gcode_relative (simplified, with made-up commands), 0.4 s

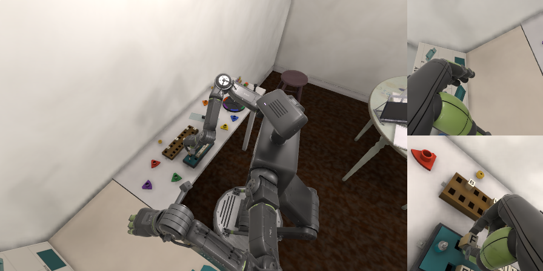R 446 -18 71, 3 0 -100, 96 -27 3, 6, tips 15 31 124, 16 60 125, 7 45 63, -10 42 56, -22 42 51. L 350 491 380, 0 0 -100, -100 0 0, 96, tips 15 12 123, 21 -106 124, 4 -106 125, -13 -107 122, -28 -104 102. Base. Camera 131 643 1087, 21 -60 -77, -94 -33 0

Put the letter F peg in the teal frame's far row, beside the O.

T1 G91 G1 X0.2 Y0.2 Z-9.5 A0.0 B0.0 C0.0 S0.0
